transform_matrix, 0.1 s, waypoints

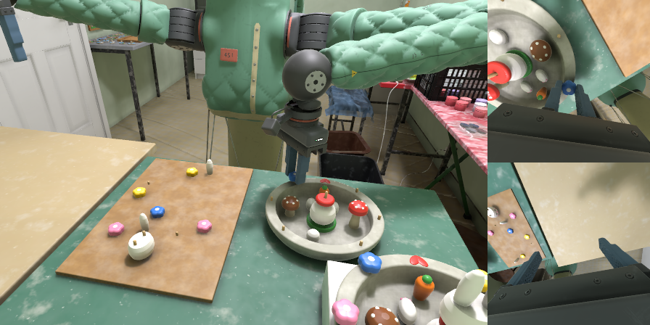R 755 -301 296, 0 0 -100, 0 -100 0, 110. L 633 248 57, 0 0 -100, -75 -66 0, 26. Camera 1185 274 406, -83 -21 -51, -25 97 1
right matrix: 1.000 0.000 -0.002 0.755 0.000 -1.000 -0.002 -0.301 -0.002 0.002 -1.000 0.296; gripper: 0.110
left matrix: 0.662 -0.750 0.002 0.633 -0.750 -0.662 -0.001 0.248 0.002 -0.001 -1.000 0.057; gripper: 0.026

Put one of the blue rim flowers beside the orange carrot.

right matrix: 1.000 0.000 -0.001 0.754 0.000 -1.000 -0.001 -0.301 -0.001 0.001 -1.000 0.296
left matrix: 0.660 -0.751 -0.001 0.633 -0.751 -0.660 -0.002 0.248 0.001 0.002 -1.000 0.053; gripper: 0.018
